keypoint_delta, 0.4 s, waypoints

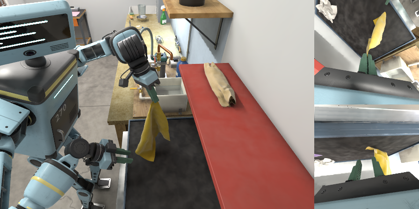R -117 664 411, 78 58 22, -32 7 94, 30. L -7 445 528, 36 93 -9, -53 28 80, 2. Base. Camera 746, 0 67 74, 100 0 0

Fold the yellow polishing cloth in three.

R501500500499501499499501499 L485507500548477498536479502 B500500500
